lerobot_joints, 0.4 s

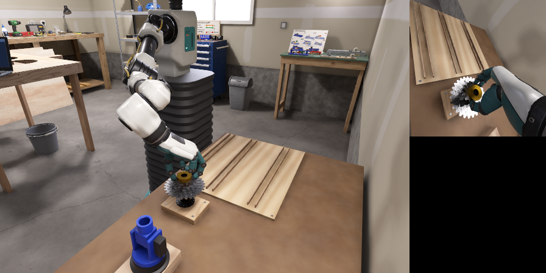R joints 43 52 45 73 -90 -76, 457 -594 905, 0 0 -100, 72 70 0, 44, tips 13 17 124, 24 76 125, 6 77 126, -10 41 62, -22 40 56. Torso joints 359. Base. Camera 801 -1041 1300, -47 76 -44, 85 52 0
{"j1.pos": 43.1, "j2.pos": 52.4, "j3.pos": 45.3, "j4.pos": 73.1, "j5.pos": -89.6, "j6.pos": -75.9, "grip.pos": 46, "thumb_x.pos": 12.7, "thumb_y.pos": 17.3, "thumb_z.pos": 123.9, "index_x.pos": 23.9, "index_y.pos": 76.1, "index_z.pos": 125.5, "middle_x.pos": 6.2, "middle_y.pos": 77.2, "middle_z.pos": 125.5, "ring_x.pos": -10.1, "ring_y.pos": 40.7, "ring_z.pos": 61.6, "little_x.pos": -21.5, "little_y.pos": 39.8, "little_z.pos": 55.6, "t1.pos": 359.1, "forward.pos": 0.0, "left.pos": 0.0, "turn_left.pos": 0.0}

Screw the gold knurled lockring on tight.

{"j1.pos": 40.0, "j2.pos": 53.5, "j3.pos": 48.6, "j4.pos": 75.3, "j5.pos": -88.0, "j6.pos": -72.5, "grip.pos": 27, "thumb_x.pos": 15.5, "thumb_y.pos": 27.3, "thumb_z.pos": 122.5, "index_x.pos": 23.3, "index_y.pos": 68.6, "index_z.pos": 124.3, "middle_x.pos": 6.1, "middle_y.pos": 72.0, "middle_z.pos": 124.2, "ring_x.pos": -10.1, "ring_y.pos": 40.5, "ring_z.pos": 65.0, "little_x.pos": -20.9, "little_y.pos": 39.1, "little_z.pos": 58.6, "t1.pos": 359.1, "forward.pos": 0.0, "left.pos": 0.0, "turn_left.pos": 0.0}
